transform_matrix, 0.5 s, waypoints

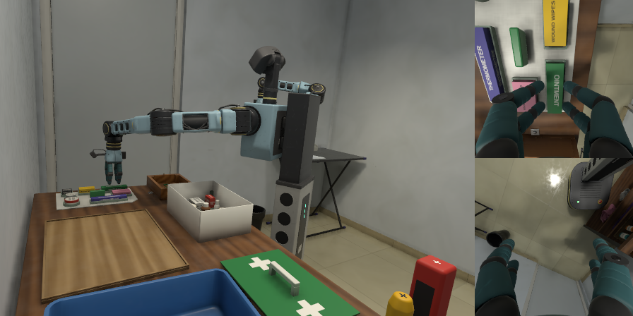R 264 -394 328, 0 0 -100, 0 100 0, 112, tips 19 -66 131, 19 66 131, -19 66 131, -19 -66 131. L 578 386 58, -1 1 -100, 87 -50 -1, 27, tips 19 21 130, 19 -22 131, -19 -21 131, -19 21 131. Base. Camera -465 1237 439, 46 -87 -19, -87 -48 8
right matrix: -1.000 -0.001 -0.003 0.264 -0.001 1.000 0.001 -0.394 0.003 0.001 -1.000 0.328; gripper: 0.112; thumb: 0.019 -0.066 0.131; index: 0.019 0.066 0.131; middle: -0.019 0.066 0.131; ring: -0.019 -0.066 0.131
left matrix: 0.501 0.865 -0.008 0.578 0.865 -0.501 0.012 0.386 0.006 -0.013 -1.000 0.058; gripper: 0.027; thumb: 0.019 0.021 0.130; index: 0.019 -0.022 0.131; middle: -0.019 -0.021 0.131; ring: -0.019 0.021 0.131
base: 0.000 0.000 0.000

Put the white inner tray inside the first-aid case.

right matrix: -1.000 -0.001 -0.002 0.263 -0.001 1.000 0.000 -0.394 0.002 0.000 -1.000 0.328
left matrix: 0.490 0.870 0.057 0.566 0.865 -0.493 0.094 0.465 0.110 0.003 -0.994 0.072; gripper: 0.023; thumb: 0.019 0.020 0.131; index: 0.019 -0.020 0.131; middle: -0.019 -0.020 0.131; ring: -0.019 0.020 0.131
